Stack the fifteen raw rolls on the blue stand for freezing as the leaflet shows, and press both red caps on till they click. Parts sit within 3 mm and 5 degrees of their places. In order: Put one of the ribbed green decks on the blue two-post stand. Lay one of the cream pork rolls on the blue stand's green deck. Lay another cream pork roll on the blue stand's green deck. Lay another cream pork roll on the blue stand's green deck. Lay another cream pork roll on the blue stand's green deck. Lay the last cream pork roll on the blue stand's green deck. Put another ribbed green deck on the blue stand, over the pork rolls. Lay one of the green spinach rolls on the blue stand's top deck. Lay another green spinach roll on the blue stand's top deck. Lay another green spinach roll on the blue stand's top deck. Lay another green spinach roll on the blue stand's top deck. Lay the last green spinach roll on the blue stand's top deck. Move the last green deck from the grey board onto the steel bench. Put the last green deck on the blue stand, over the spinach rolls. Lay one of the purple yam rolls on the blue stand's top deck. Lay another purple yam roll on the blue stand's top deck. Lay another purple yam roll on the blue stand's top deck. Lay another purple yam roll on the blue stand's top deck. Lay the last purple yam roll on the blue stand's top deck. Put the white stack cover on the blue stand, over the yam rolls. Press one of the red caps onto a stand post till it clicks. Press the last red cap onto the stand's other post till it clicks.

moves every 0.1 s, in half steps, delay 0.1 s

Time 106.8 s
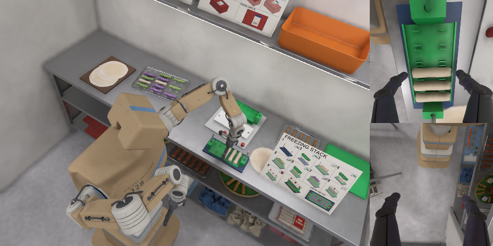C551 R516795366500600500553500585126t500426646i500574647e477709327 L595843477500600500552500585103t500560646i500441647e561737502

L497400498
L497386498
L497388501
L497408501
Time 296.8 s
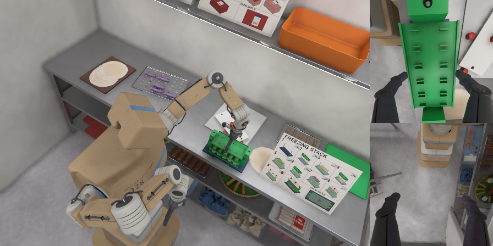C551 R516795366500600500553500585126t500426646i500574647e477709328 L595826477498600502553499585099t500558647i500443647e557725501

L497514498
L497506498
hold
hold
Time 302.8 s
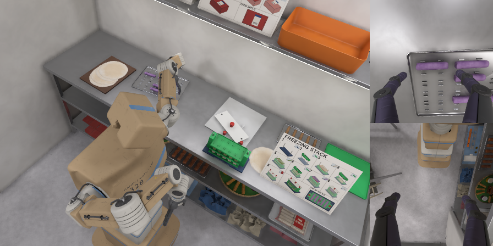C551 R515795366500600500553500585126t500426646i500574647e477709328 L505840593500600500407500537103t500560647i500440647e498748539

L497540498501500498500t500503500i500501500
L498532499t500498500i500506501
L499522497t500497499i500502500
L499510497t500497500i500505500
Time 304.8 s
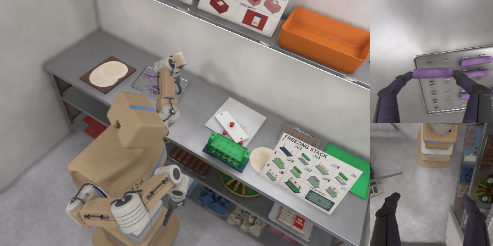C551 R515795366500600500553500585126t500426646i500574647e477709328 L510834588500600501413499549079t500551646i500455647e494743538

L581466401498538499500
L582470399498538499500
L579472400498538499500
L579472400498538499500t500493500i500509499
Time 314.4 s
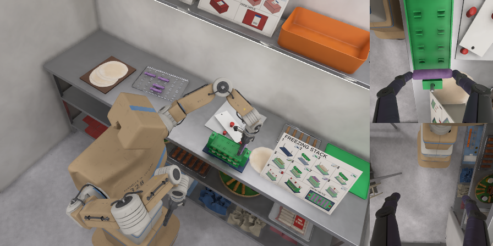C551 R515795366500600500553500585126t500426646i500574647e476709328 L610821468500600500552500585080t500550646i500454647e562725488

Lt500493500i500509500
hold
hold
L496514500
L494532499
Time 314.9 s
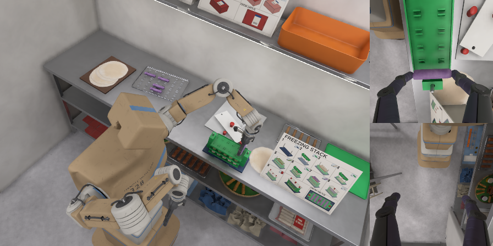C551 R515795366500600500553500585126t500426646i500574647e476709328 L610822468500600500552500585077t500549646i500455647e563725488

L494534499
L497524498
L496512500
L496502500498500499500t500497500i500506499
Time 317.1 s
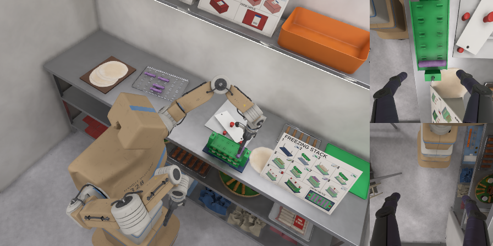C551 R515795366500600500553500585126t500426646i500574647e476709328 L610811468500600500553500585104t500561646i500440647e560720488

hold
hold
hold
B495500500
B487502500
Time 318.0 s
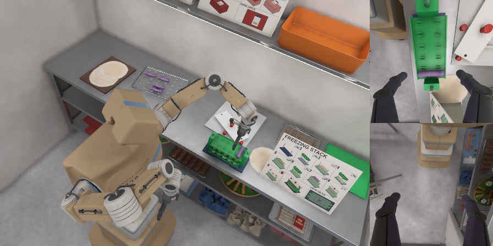C551 R507795373500600500553500585126t500426646i500574647e469709334 L601812475500600500553500585104t500561646i500440647e552720494

B443507499
B439508500
B435509500
B432509499
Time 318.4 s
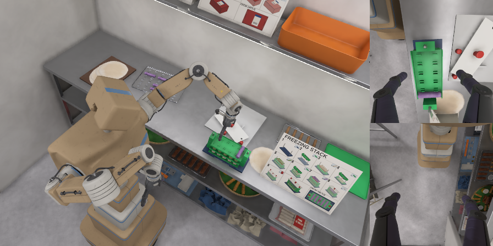C551 R487795388500600500553500585126t500426646i500574647e451709348 L582811490500600500553500585104t500561646i500440647e535720508

B430509499
B428509499
B432508499
B434508500
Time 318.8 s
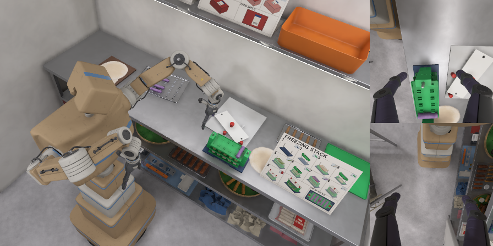C551 R464795407500600500553500585126t500426646i500574647e428709367 L559811508500600500553500585104t500561646i500440647e512720527

B438508500
B445507499
B451506499
B458505500
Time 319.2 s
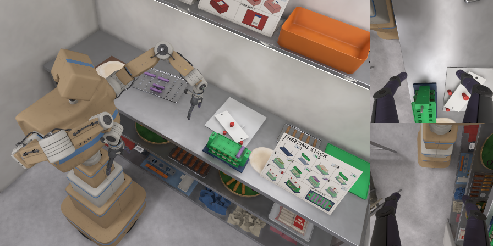C551 R445795423500600500553500584126t500426646i500574647e408709383 L540812524500600500553500585104t500561646i500440647e492720543

B468504500
B476503500
B487502500
hold
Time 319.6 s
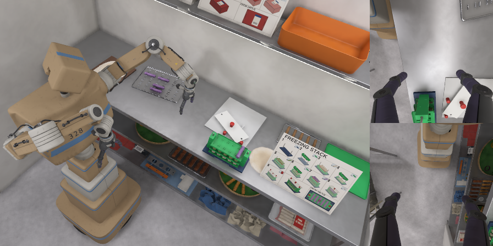C551 R435795431500600500553500584126t500426646i500574647e396709393 L530812532500600500553500585104t500561646i500440647e481720552

hold
hold
hold
hold
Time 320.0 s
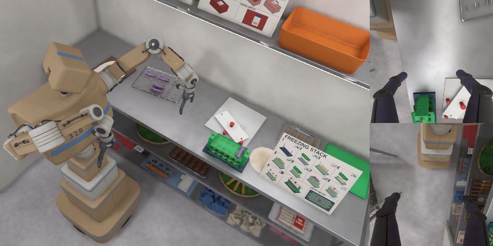C551 R435795431499600500553500584126t500426646i500574647e395709394 L530812532500600500553500585104t500561646i500440647e480720553

hold
hold
hold
L484498516500488500500
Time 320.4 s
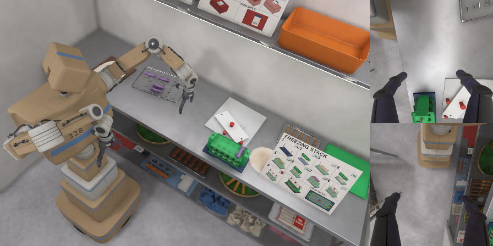C551 R435795431500600500553500585126t500426646i500574647e395709394 L530812533500600500553500585104t500561646i500440647e480720553

L468500539500476500500
L451502566500460500500
L437504586500448500500
L429506595500440500500
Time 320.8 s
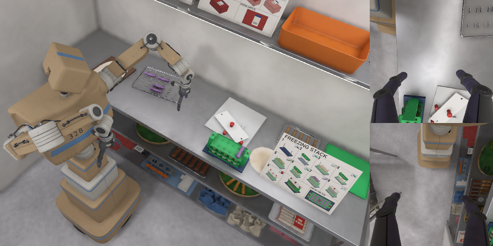C551 R435795431500600500553500585126t500426646i500574647e395709394 L522812543500600500533500594104t500561646i500440647e476721563

L427508599502438501500
L426508601502436501500e433520577
L424508601502436501500e424508565
L420508604502434501500e418500555
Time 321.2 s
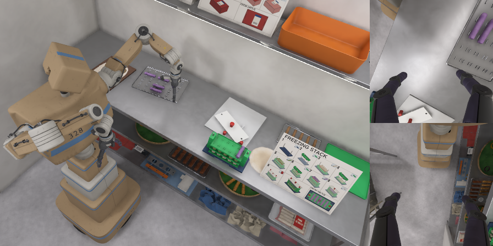C551 R435795431499600500553500585126t500426646i500574647e395709393 L508815564501600499488501599104t500561646i500440647e462727584

L423508603503436502500
L423510606503434502500
L426516601502436501500
L430534594500436500500
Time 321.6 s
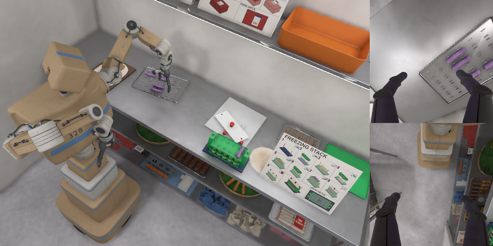C551 R434795431500600500553500584126t500426646i500574647e395709393 L492818586501600500444501583104t500561646i500440647e444726594

L435552585502436501500
L455568559502444501500
L473576535502450501500
L486562517502464501500
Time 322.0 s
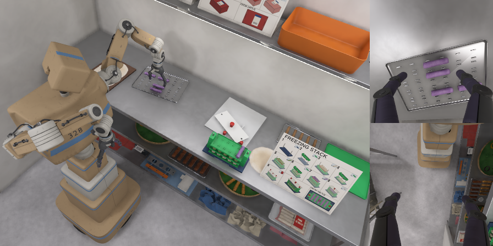C551 R434795431500600500553500584126t500426646i500574647e395709393 L481831601500600499414500551104t500561646i500440647e434730598

L491540508502476501500
L492522502501488498500
L496510500
L497502501
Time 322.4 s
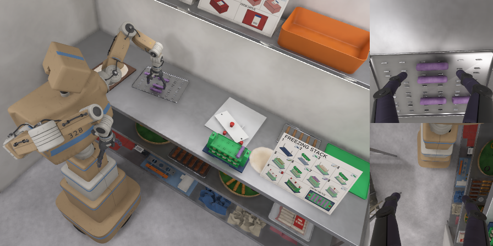C551 R435795431500600500553500585126t500426646i500574647e395709393 L480839603500600500407500537104t500561646i500440647e436735600

L498500499
L498500499
hold
hold
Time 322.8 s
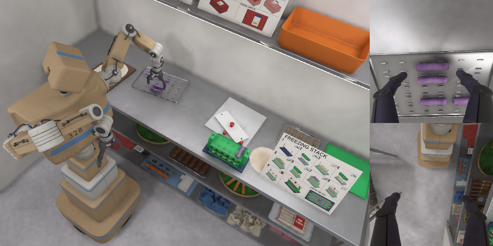C551 R435795431500600500553500584126t500426646i500574647e395709393 L480840603500600500407500537104t500561646i500440647e436736600

hold
L497510498t500497500i500503500
L496524500t500493500i500509501
L497530498t500498500i500502500
L496530500t500495501i500506501
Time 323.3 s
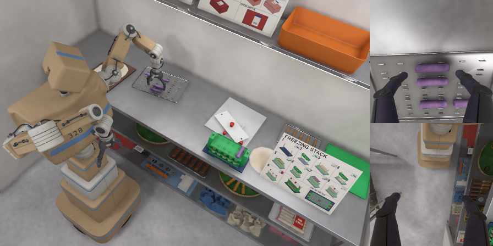C551 R435795431500600500553500584126t500426646i500574647e395709393 L480843603500600500407500537098t500558646i500443647e437737600

L497526498t500502500i500501500
L498518499t500498500i500507500
Lt500501500i500501500
Lt500499499i500497499
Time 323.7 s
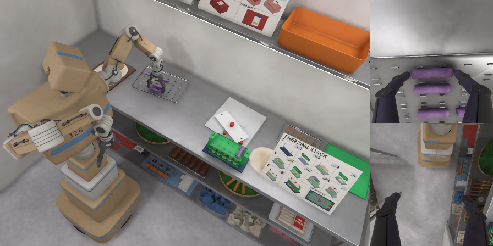C551 R435795431500600500553500584126t500426646i500574647e395709393 L480849603500600500407500537092t500556647i500448647e439740601

hold
hold
Lt500494500i500505500
hold
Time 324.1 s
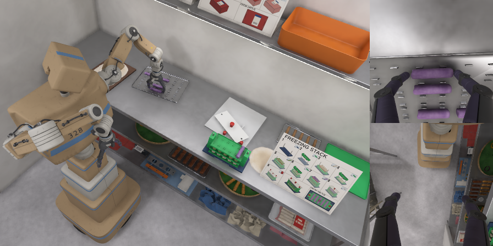C551 R435795431500600500553500584126t500426646i500574647e395709393 L480849603500600500407500537093t500555646i500445646e439740601

hold
Lt500502500i500501500
Lt500499500i500506500
Lt500496500i500510500
L497490498
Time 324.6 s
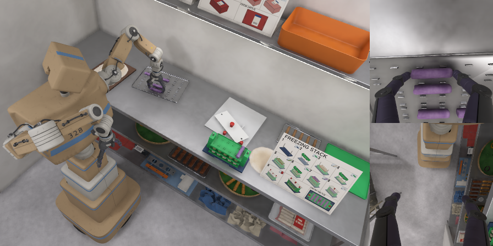C551 R435795431500600500553500584126t500426646i500574647e395709393 L480849603500600500407500537086t500552646i500450646e439740601

L497478498t500493500i500510500
L497454501500506500500t500492500
L497426501500518500500
L501408489500534500500
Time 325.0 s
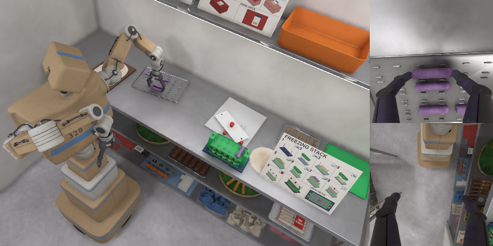C551 R435795431500600500553500584126t500426646i500574647e395709393 L480845603500600500408500538082t500551646i500452646e438738600

L510398478499550502500i500509500
L528410456499560502500
L546438427500564500500
L558460406500566500500
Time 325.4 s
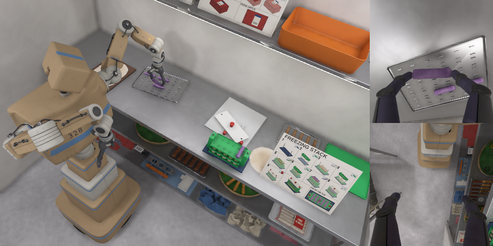C551 R434795431500600500554500584126t500426646i500574647e395709393 L483826599500600500425500566079t500549646i500453647e435727597

L563474398499566502500t500494500i500509499
L562480400499564502500
L562478400498564499500e580506465
L562478400498562499500e578494452
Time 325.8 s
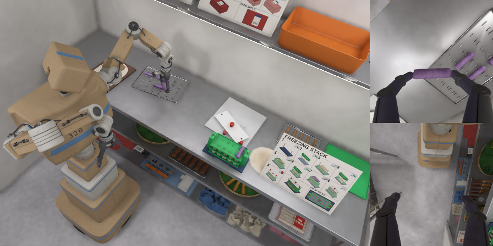C551 R435795431500600500553500584126t500426646i500574647e395709394 L496819578499600501464499593077t500549646i500455646e448727593

L563478398498564499500t500496500i500505500e581488438
L564478401498564499500t500497500i500503500e576480428
L564478401498564499500t500498500i500502500e570478418
L561478406498560499500i500501500
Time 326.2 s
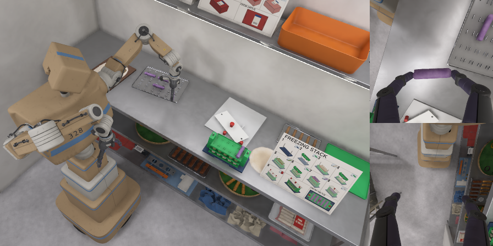C551 R435795431500600500553500585126t500426646i500574647e395709394 L510816558499600501510499599076t500548646i500455646e465724580

L554480413497554498500t500499500
L541482432497542498500
L528486451497530498500i500501500
L516490472499518497500
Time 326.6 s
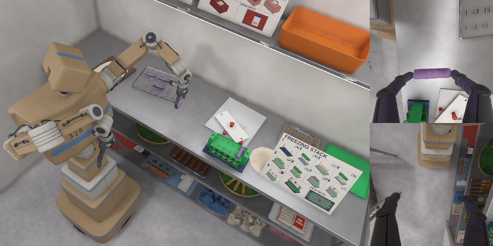C551 R435795431500600500553500584126t500426646i500574647e395709394 L521813540499600501547500588077t500549646i500454646e475720563

L506494490
L499494497
L497494501498500499500
hold
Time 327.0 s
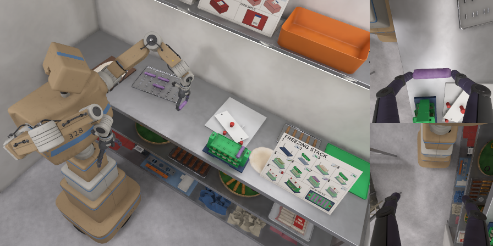C551 R435795431500600500553500585126t500426646i500574647e395709394 L524812536500600501554500584078t500549646i500454646e477719559

hold
Lt500498500i500503500 B501500500
Lt500497500i500504500 B504499500
L497498498i500505500 B508499500
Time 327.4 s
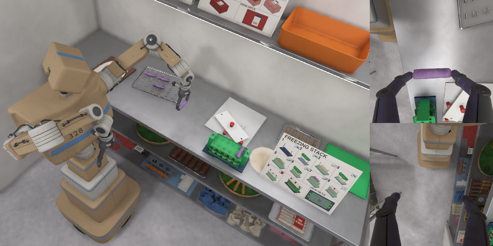C551 R435795431500600500553500584126t500426646i500574647e395709393 L524812536500600500554500584078t500549646i500454646e477719559

B513498501
B518498501
B523497501
Li500503500 B528496500
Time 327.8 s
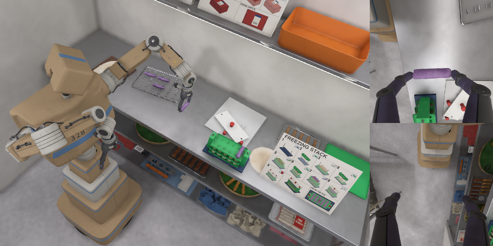C551 R439795428500600500553500585126t500426646i500574647e400709390 L528812533500600500554500584078t500548646i500454646e481719556

Lt500498500 B531496500
B534495501
Li500502500 B537495501
B541494501
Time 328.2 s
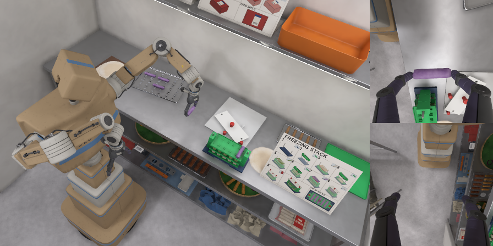C551 R449795420500600500553500585126t500426646i500574647e410709382 L538812525500600500554500584078t500549646i500454646e491719548

B543494501
Li500503500 B544494501
B546494501
Lt500497500i500504500 B548493502
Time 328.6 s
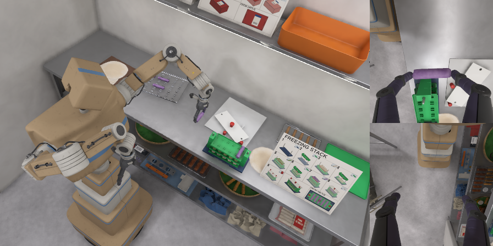C551 R463795408500600500553500585126t500426646i500574647e424709370 L551812513500600500554500584078t500548646i500454646e504719536

B549493502
B547494501
Lt500498500 B547494501
Li500503500 B546493501
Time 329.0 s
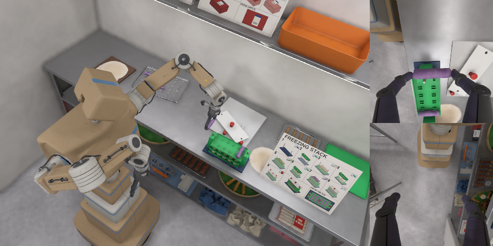C551 R479795395500600500553500585126t500426646i500574647e440709357 L567812501500600500553500585078t500548646i500454646e519719524

B544494501
B543494501
B541494501
B538495501
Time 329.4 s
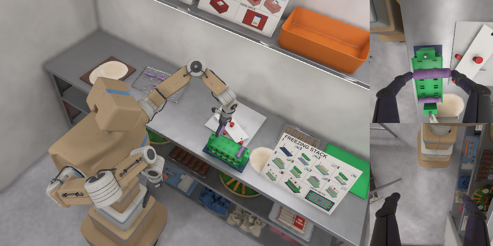C551 R494795383500600500552500585126t500426646i500574647e455709345 L581812489500600500553500585078t500548646i500454646e534719512

B535496501
B531496501
B526496501
B522497500
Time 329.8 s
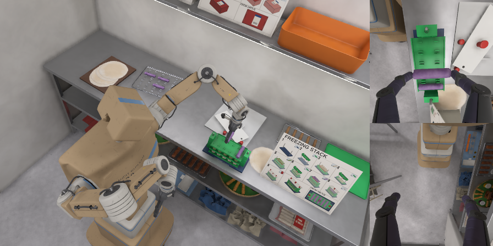C551 R506795374499600500552500585126t500426646i500574647e467709336 L593812480500600500553500585078t500548646i500454646e545719503

B519497500
B514498500
B509499501
hold
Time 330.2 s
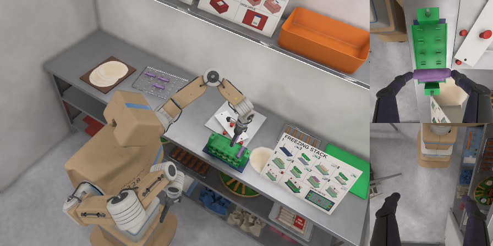C551 R512795369500600500552500585126t500426646i500574647e473709330 L599812475500600500553500585078t500548646i500454646e551719498

hold
hold
hold
L499496497
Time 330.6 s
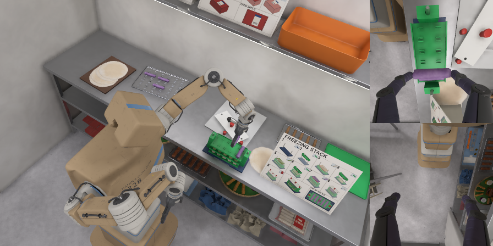C551 R512795369500600500552500586126t500426646i500574647e474709330 L600812475500600500552500585078t500548646i500454646e552719498

hold
hold
hold
L504502493
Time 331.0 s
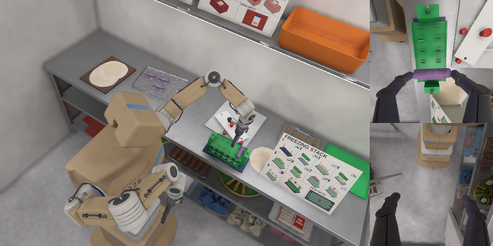C551 R513795368500600500552500585126t500426646i500574647e474709330 L600812475500600500552500585078t500548646i500454646e552719497

L511512486
L509528485
L502538492
L498534499
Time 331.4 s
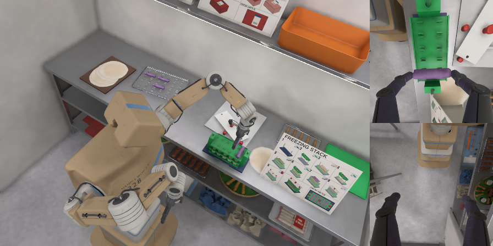C551 R513795368500600500552500585126t500426646i500574647e474709330 L602815473499600500552500585078t500548646i500454646e555721495

L497524501
L497512498
L497508498
hold
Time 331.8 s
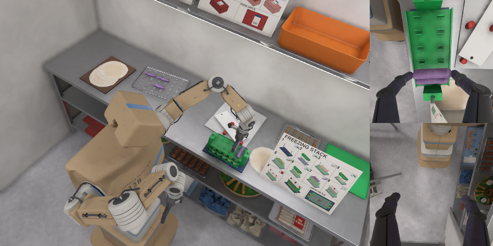C551 R513795369500600500552500585126t500426646i500574647e474709330 L602822473500600500552500585078t500548646i500454646e557724495

L496500500
hold
hold
L498496499
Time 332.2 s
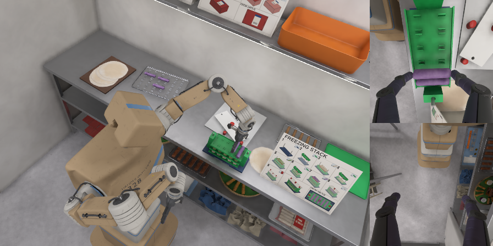C551 R513795368500600500552500585126t500426646i500574647e474709330 L602823473500600500552500585078t500548646i500454646e557725495

hold
L498500499
L497512498
L497524498
L497526498
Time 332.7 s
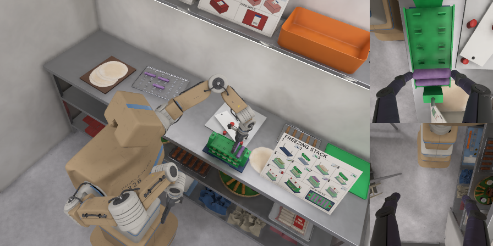C551 R513795368500600500552500585126t500426646i500574647e474709330 L602824472500600500552500585078t500548646i500454646e558726494

L496520500
L496510500
hold
hold
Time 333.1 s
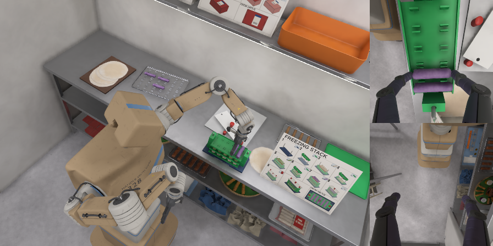C551 R513795368500600500552500585126t500426646i500574647e474709330 L602829472500600500553500585078t500548646i500454646e559728494

Lt500499500i500502500
L498496499i500501500
L498494499t500501500i500499500
Lt500503500i500497500
L496494500t500505500i500495500
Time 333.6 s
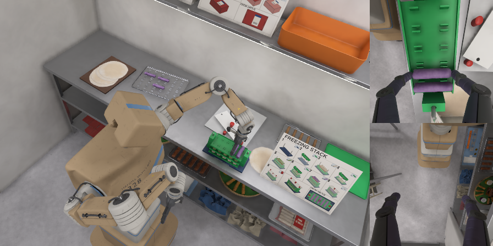C551 R513795368500600500552500585126t500426646i500574647e474709330 L602829472500600500552500585079t500549646i500454646e559728494

L496490500t500513500i500486500
L496474500t500510500i500488500
L496456500t500506500i500492500
L497438498
